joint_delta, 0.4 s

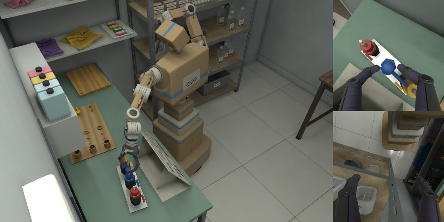R joints 144 18 -97 108 -84 47 90, 313 -146 238, 0 0 -100, 0 100 0, 126, tips 0 -74 146, 0 74 147. L joints 59 137 -132 33 -25 57 -130, -329 797 173, -13 38 -91, 94 33 0, 40, tips 0 29 146, 0 -28 146. Torso joints 349. Base. Camera -1083 1292 1400, 50 -53 -68, -73 -68 -1

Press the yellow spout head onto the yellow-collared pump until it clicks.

Ri500500500 L365552640659444453528493t500496500i500506499 B500500500
